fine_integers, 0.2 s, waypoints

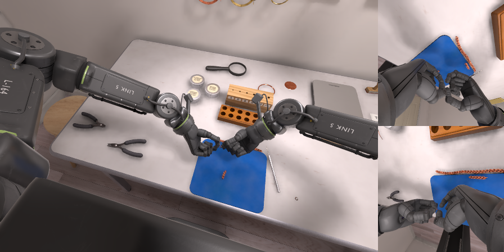R 383 -3 831, -62 77 -14, 22 0 -98, 2, tips 14 28 91, 15 50 92, 5 37 62, -8 33 56, -18 33 50. L 383 1 831, -1 -100 -9, 27 -9 96, 0, tips 14 -34 91, 16 -43 92, 5 -37 57, -8 -35 51, -18 -34 46. Camera 121 20 1325, 52 15 -84, 28 -96 0
38272,-337,83056,-15744,-7134,3753,236,1429,2849,9077,1543,5029,9196,531,3661,6235,-840,3347,5585,-1822,3289,5039,38310,143,83147,16501,2260,-2167,0,1447,-3378,9069,1648,-4346,9177,541,-3659,5699,-795,-3492,5095,-1803,-3364,4609

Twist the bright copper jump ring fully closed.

38031,-3,83003,-15742,-7137,3753,221,1453,2836,9065,1536,5046,9204,526,3652,6174,-899,3361,5542,-1804,3285,5043,38314,140,83143,16500,2264,-2169,0,1539,-3599,8912,1676,-4074,9029,536,-3659,5778,-797,-3499,5083,-1787,-3366,4600
